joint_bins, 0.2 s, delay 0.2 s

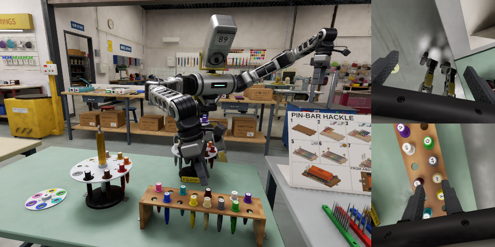R joints 88 53 -91 47 -74 76 126, 574 -451 184, 22 23 -95, 72 -70 0, 29. L joints 130 40 -110 68 -65 108 -139, 490 291 440, 1 0 -100, 23 -97 0, 110. Torso joints 410. Base. Camera 965 -772 477, -81 52 -26, 54 84 2

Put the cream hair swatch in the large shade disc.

118 124 128 123 129 119 124 68 128 128 128 128 128 128 128 255 128 128 128 128
